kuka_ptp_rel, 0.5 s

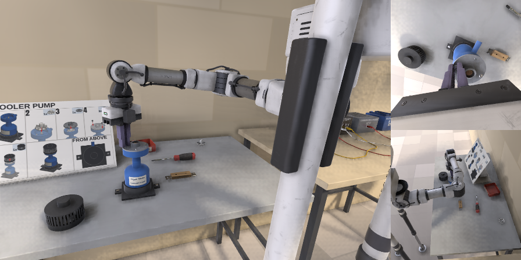R joints 3 91 -85 100 -88 95 -114, 589 378 182, 0 0 -100, 52 -85 0, 8. Torso joints 681. Base. Camera -93 407 441, 88 -36 -31, -36 -93 4

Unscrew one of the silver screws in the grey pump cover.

PTP_REL {A1 0.01, A2 0.00, A3 0.02, A4 0.00, A5 0.03, A6 -0.02, A7 -40.98}
GRIP(11.7)
